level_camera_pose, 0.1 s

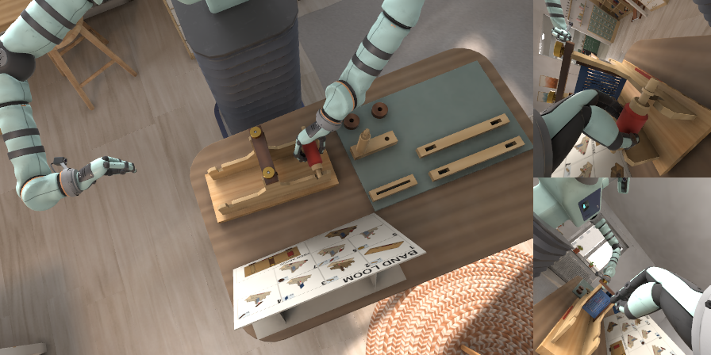R -418 865 312, 68 71 20, 68 -71 20, 0, tips 9 38 101, 19 39 104, 3 43 106. L 16 1004 384, 10 94 -33, 96 0 29, 33, tips 13 -15 104, 18 -60 105, 3 -61 105. Base. Camera 1117, -10 95 30, 99 10 0
R395716328568571520568429520000t500500500i500500500m500500500 L504751346510594467596500529033t500500500i500500500m500500500 B500500500

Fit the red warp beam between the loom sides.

Rt500499500i501503501m501498499 L504754345511594466595500530018t501488498i500508498m500504499
